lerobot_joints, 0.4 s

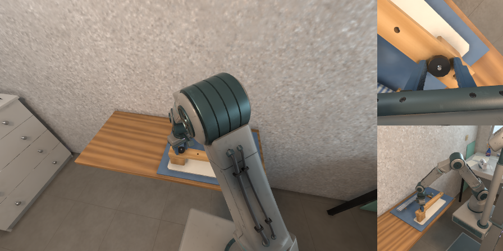R joints -58 33 -17 108 15 41 -21, 405 341 144, -1 0 -100, -80 60 1, 44. Torso joints 581. Base. Camera 0 175 773, 66 21 -72, 30 -95 0
{"j1.pos": -57.7, "j2.pos": 33.2, "j3.pos": -17.0, "j4.pos": 108.1, "j5.pos": 14.8, "j6.pos": 41.4, "j7.pos": -21.3, "grip.pos": 40, "t1.pos": 580.5, "forward.pos": 0.0, "left.pos": 0.0, "turn_left.pos": 0.0}

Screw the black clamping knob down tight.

{"j1.pos": -47.8, "j2.pos": 32.2, "j3.pos": -4.3, "j4.pos": 108.0, "j5.pos": 4.0, "j6.pos": 40.5, "j7.pos": -66.1, "grip.pos": 40, "t1.pos": 579.8, "forward.pos": 0.1, "left.pos": 0.0, "turn_left.pos": 0.0}
